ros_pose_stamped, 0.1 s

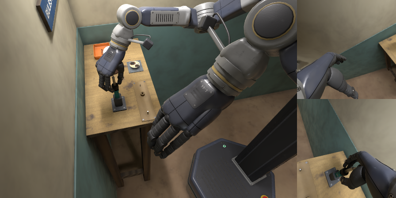R 544 -373 116, 0 -1 -100, 91 42 0, 28, tips 14 25 124, 24 68 125, 6 69 126, -10 41 65, -22 40 58. L 491 -51 274, 0 0 -100, -100 0 0, 96, tips 15 12 123, 21 -106 124, 4 -106 125, -13 -107 122, -28 -104 102. Base. Camera 628 101 619, -26 -57 -78, -91 42 0
right_pose: {position: {x: 0.5444, y: -0.3730, z: 0.1156}, orientation: {x: 0.537, y: 0.843, z: -0.002, w: 0.002}}
right_gripper: {position: 0.0283}
right_thumb: {thumb_x: 0.0144, thumb_y: 0.0253, thumb_z: 0.1244}
right_index: {index_x: 0.0235, index_y: 0.0682, index_z: 0.1253}
right_middle: {middle_x: 0.0059, middle_y: 0.0690, middle_z: 0.1256}
right_ring: {ring_x: -0.0095, ring_y: 0.0411, ring_z: 0.0649}
right_little: {little_x: -0.0218, little_y: 0.0399, little_z: 0.0577}
left_pose: {position: {x: 0.4915, y: -0.0507, z: 0.2740}, orientation: {x: -0.707, y: 0.707, z: 0.001, w: 0.000}}
left_gripper: {position: 0.0960}
left_thumb: {thumb_x: 0.0150, thumb_y: 0.0120, thumb_z: 0.1231}
left_index: {index_x: 0.0211, index_y: -0.1057, index_z: 0.1242}
left_middle: {middle_x: 0.0040, middle_y: -0.1062, middle_z: 0.1253}
left_ring: {ring_x: -0.0125, ring_y: -0.1069, ring_z: 0.1215}
left_little: {little_x: -0.0281, little_y: -0.1044, little_z: 0.1022}
base: {forward: 0.0000, left: 0.0000, turn_left: 0.000}

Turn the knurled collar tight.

right_pose: {position: {x: 0.5448, y: -0.3734, z: 0.1165}, orientation: {x: 0.346, y: 0.938, z: -0.001, w: -0.003}}
right_thumb: {thumb_x: 0.0146, thumb_y: 0.0254, thumb_z: 0.1244}
right_index: {index_x: 0.0235, index_y: 0.0675, index_z: 0.1253}
right_middle: {middle_x: 0.0068, middle_y: 0.0682, middle_z: 0.1248}
right_ring: {ring_x: -0.0095, ring_y: 0.0409, ring_z: 0.0660}
right_little: {little_x: -0.0216, little_y: 0.0399, little_z: 0.0582}
left_pose: {position: {x: 0.4916, y: -0.0505, z: 0.2740}, orientation: {x: -0.707, y: 0.707, z: 0.001, w: 0.000}}
base: {forward: 0.0001, left: 0.0000, turn_left: 0.000}
